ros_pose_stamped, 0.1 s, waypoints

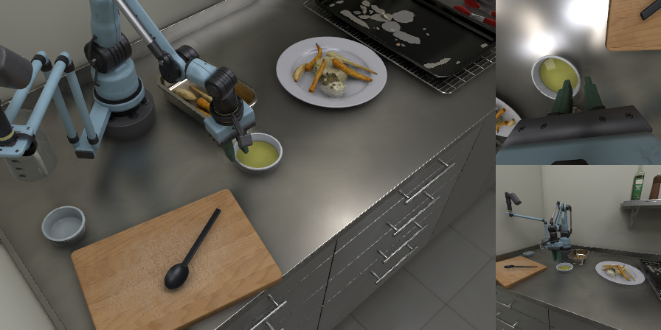R 304 -157 70, 10 9 -99, -76 -63 -14, 25. Camera 404 -938 942, -6 65 -76, 100 8 -1
pose: {position: {x: 0.3039, y: -0.1566, z: 0.0704}, orientation: {x: -0.904, y: 0.423, z: -0.028, w: 0.062}}
gripper: {position: 0.0251}

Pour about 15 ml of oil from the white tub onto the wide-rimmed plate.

pose: {position: {x: 0.3058, y: -0.1541, z: 0.0599}, orientation: {x: -0.903, y: 0.423, z: -0.028, w: 0.064}}
